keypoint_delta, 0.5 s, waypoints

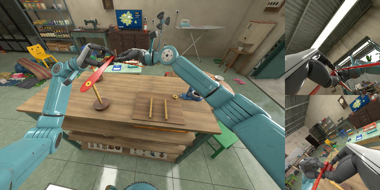R -113 177 409, -95 16 -25, -23 14 96, 9, tips 15 29 124, 15 61 126, 7 45 62. L -133 168 397, 97 25 7, -23 95 -20, 11, tips 16 -29 124, 15 -65 126, 6 -44 67. Base. Head 9 44. Camera 487, 0 70 72, 100 0 0

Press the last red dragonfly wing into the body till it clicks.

R500500500498501508502499491t501511497i502489496m500500500 L500500500495522495505478505t500516500i500484500m500500507
